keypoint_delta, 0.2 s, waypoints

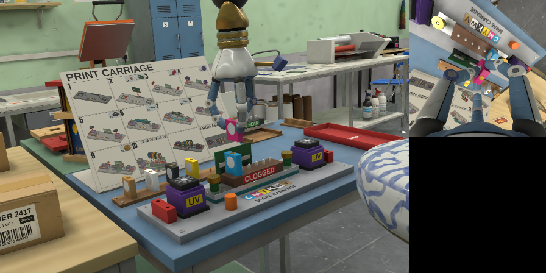R 51 173 775, -1 100 0, -80 0 -60, 21, tips 0 -4 144, 22 11 146, -24 12 145. Base. Camera 304, -2 24 97, 100 8 0

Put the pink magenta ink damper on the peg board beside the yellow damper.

R479491547488499490512499508t500518488i472486484m527486485 B501500501
